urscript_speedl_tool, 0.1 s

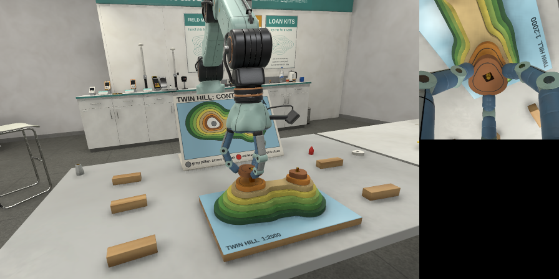R 79 201 438, 0 100 -2, -67 -1 -75, 40, tips 0 -29 146, 23 13 146, -24 14 146. Base. Camera 1128, -1 28 96, 100 5 0

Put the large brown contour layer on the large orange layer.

speedl(in_tool([0.000, 0.000, 0.000, 0.00, 0.00, 0.00]), a=5)
rq_move(210)
set_thumb([0.000, 0.000, 0.000])
set_index([0.000, 0.000, 0.000])
set_middle([0.002, 0.014, -0.002])
set_base([0.000, 0.000, 0.00])
